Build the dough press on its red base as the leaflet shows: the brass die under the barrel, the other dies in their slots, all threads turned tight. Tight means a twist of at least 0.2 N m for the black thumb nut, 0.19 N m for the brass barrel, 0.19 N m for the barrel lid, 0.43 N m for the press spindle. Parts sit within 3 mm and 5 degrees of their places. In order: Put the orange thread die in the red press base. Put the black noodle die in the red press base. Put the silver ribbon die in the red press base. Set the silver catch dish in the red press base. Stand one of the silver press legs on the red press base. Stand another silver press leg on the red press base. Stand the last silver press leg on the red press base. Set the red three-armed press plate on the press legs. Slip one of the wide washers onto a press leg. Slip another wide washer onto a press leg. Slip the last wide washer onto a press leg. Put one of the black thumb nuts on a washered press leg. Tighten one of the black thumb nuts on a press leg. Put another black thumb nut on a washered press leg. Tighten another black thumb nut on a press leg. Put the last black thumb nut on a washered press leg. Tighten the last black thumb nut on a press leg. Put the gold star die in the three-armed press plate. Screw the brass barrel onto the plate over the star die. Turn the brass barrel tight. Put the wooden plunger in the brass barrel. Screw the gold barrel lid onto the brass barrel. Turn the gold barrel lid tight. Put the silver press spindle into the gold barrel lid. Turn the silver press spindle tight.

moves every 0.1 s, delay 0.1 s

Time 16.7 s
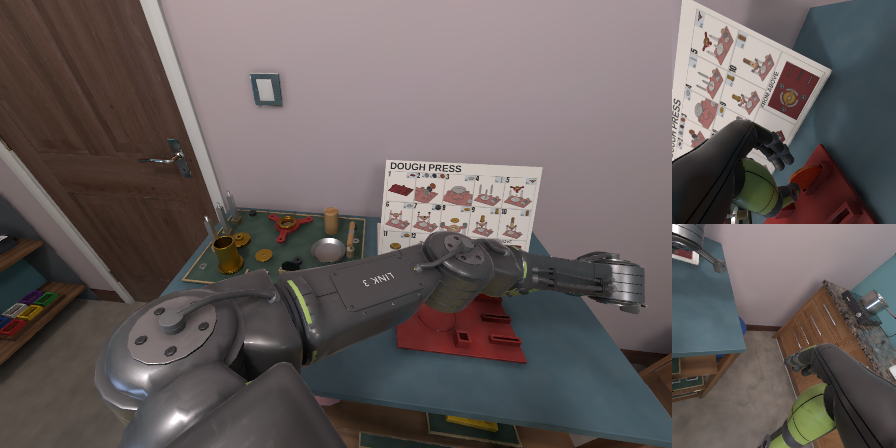C538 R625581236500600500578499563096t515488623i521606624m504606625r487607622l472604602e606568153 L599624351457589516477507403023t515472624i523434625m506434625r490460560l478460554e537567314 E551538

L463482507499499497500r500500502l501501504
L456484507499499496500r500500502
L451485508499499496500r500500502
L448485509499499496500r500500502l500500501e453491536
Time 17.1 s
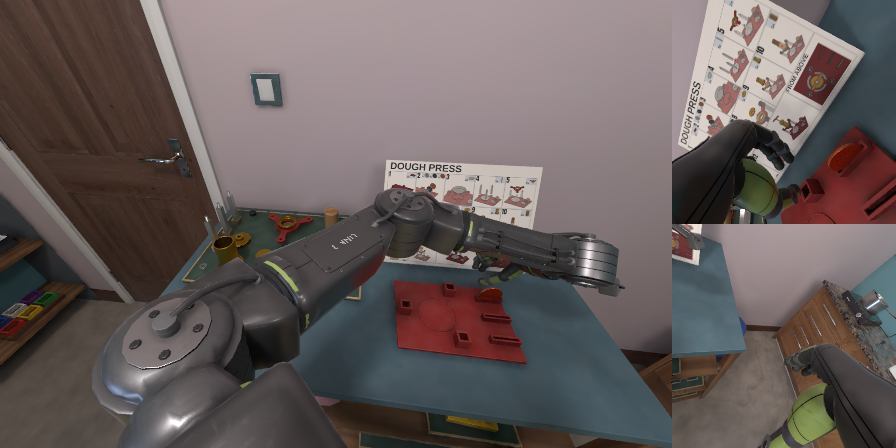C538 R625581236500600500578499563096t515488623i521606624m504606625r487607622l472604602e607568153 L584616354461591516478508403024t515473624i524433625m506433625r490460563l479461558e522562335 E551538

L446486510499499495500e451480532
L446488510499499495500r500500502e449475526
L445490510499499495500e448483521
L445490510499499495500e444490517
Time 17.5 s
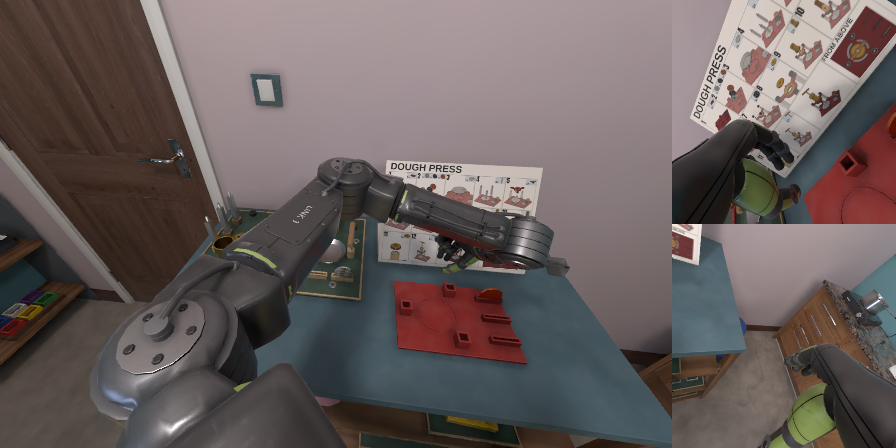C538 R625581236500600500578500563096t515488623i521606624m504606625r487607622l472604602e607568152 L562611358468594516479509403024t515473624i524433625m506433625r490460565l479461559e500556349 E551538

L445492509498499495500
L445491509498499495500
L445492510499499495500
L445493510499499495500
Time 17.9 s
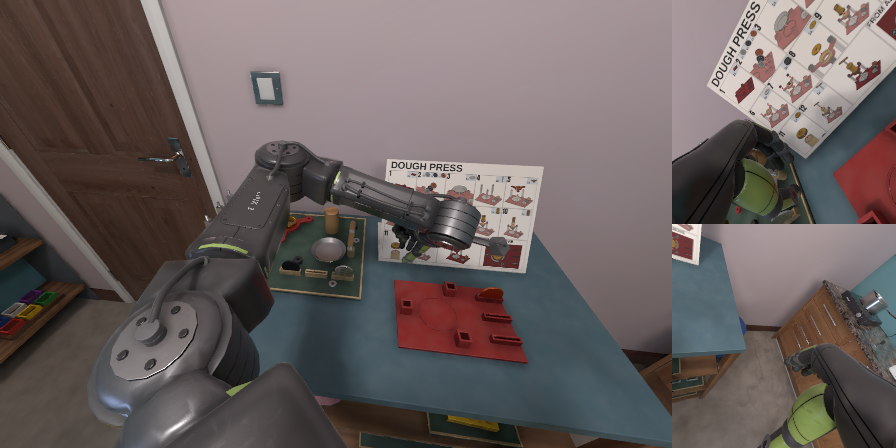C538 R625580236501600500578499563096t515488623i521606624m504606625r487607622l472604602e607568153 L539606362477596514481510402024t515473624i524433625m506433625r490460566l479461559e473552355 E551538

L446495510499499495500
L446495510500499495500
L446497509499499494500
L446498509499499494500
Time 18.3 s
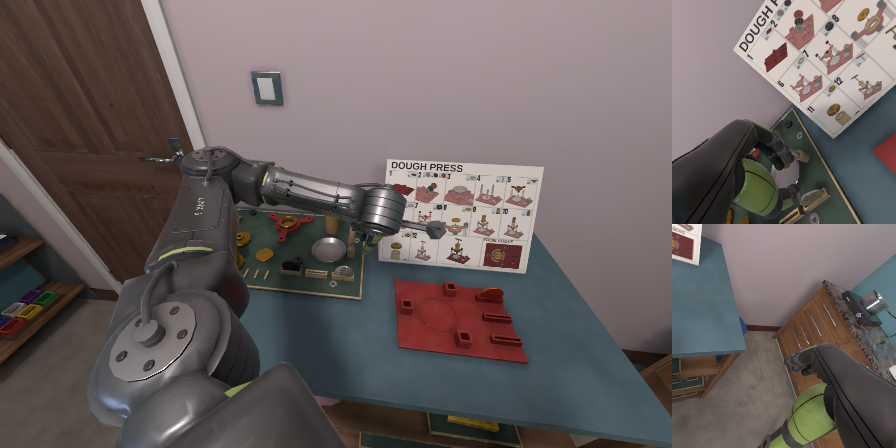C538 R625580236500600500578499563096t515488623i521606624m504606625r487607622l472604602e607568153 L516604366484598513483510402024t515473624i524433625m506433625r490460566l479461559e444554351 E551538

L445500509499499495500
L445502509500499495500
L447507508500499495500
L448512508499499495500
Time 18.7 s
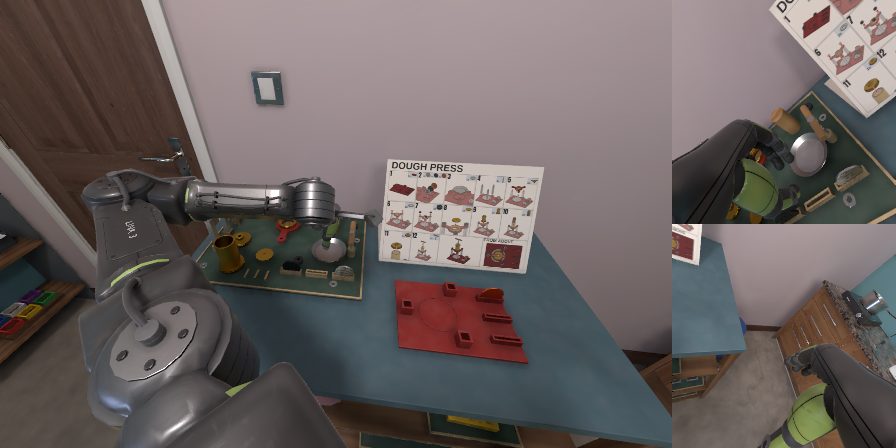C538 R626580236501600500578499563096t515488623i521606624m504606625r487607622l472604602e608568153 L492605370493599512485511402024t515473624i524433625m506433625r490460566l479461559e415558334 E551538

L453521508499499496500
L459529507500499496500
L473531504500499497500e486502474
L486528502e495503490
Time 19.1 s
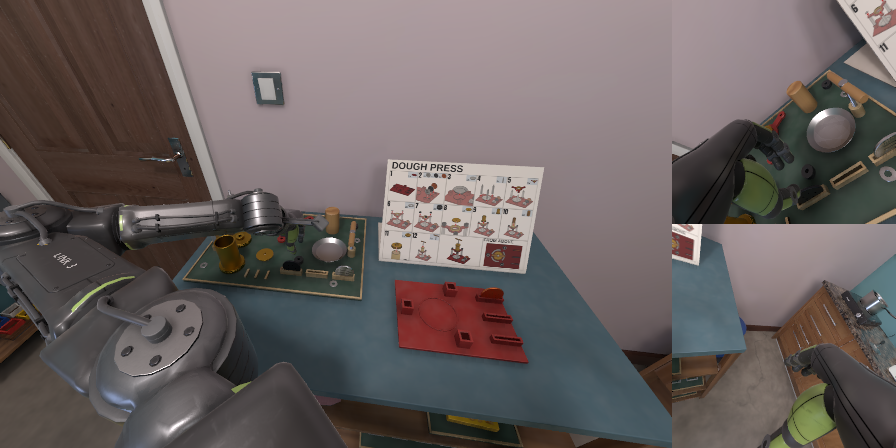C538 R626580236501600500578499563096t515488623i521606624m504606625r487607622l472604602e608568154 L472614374500599511487510401024t515473624i524433625m506433625r490460566l479461559e400558313 E551538

L496517501500500499500e499501498
L500506500e501502500
hold
hold
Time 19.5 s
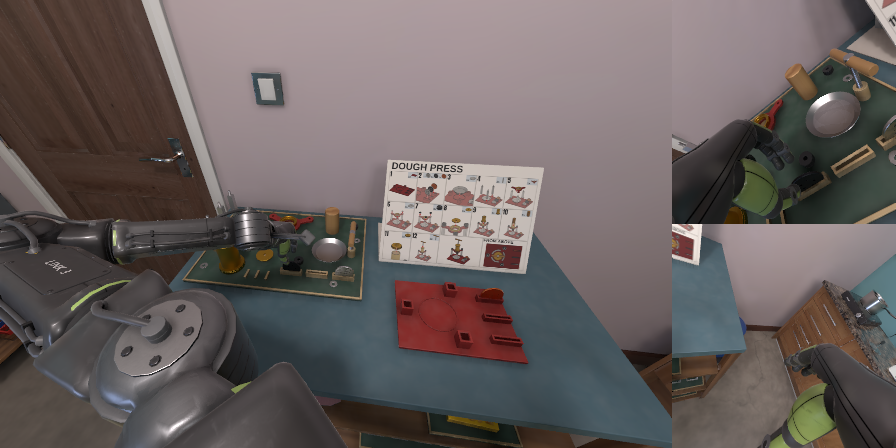C538 R625580236501600500578499563096t515488623i521606624m504606625r487607622l472604602e608568153 L468623374502599510488510401024t515473624i524433625m506433625r490460566l479461559e398560310 E551538

L501507500t500496500i500504500m500504500
L501515501t500495500i500505500m500505500
L501518501t500495500i500505500m500505500
L500516500t500495500i500505500m500505500
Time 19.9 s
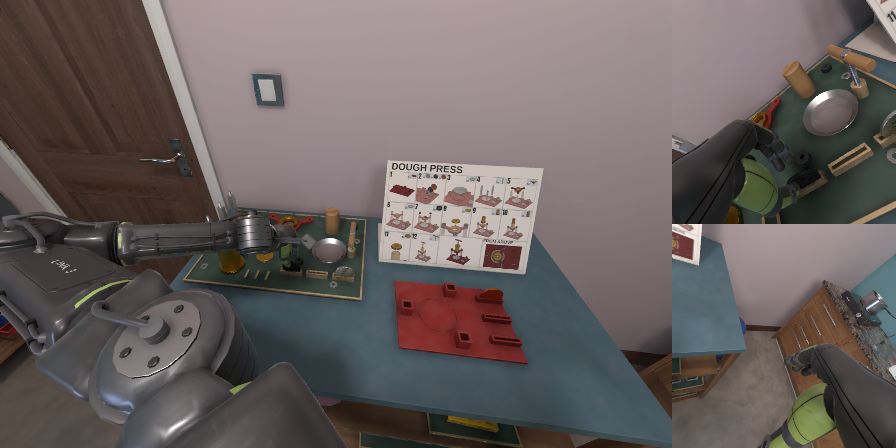C538 R626581236501600500578499563096t515488623i521606624m504606625r487607622l472604602e608568153 L469626375502599510488510401018t515470624i524436625m506437625r490460566l479461559e399560312 E551538

L500509499t500496500i500505500m500505500
Lt500496500i500506500m500505500
Lt500495500i500506500m500505500
Lt500495500i500506500m500505500
